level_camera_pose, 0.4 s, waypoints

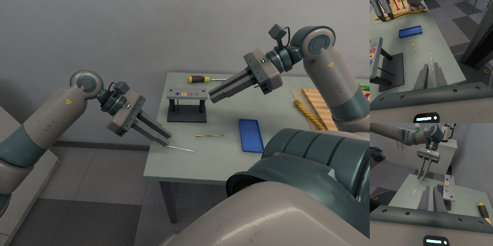R 87 326 393, -82 57 -6, -7 0 100, 13. L -61 438 318, 72 68 -16, -21 0 -98, 20. Camera 1284, 0 75 66, 100 0 0
R522582348418557494493500600013 L485609329572568484479500402020

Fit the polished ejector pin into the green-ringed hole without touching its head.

L489617329572568485479500402020
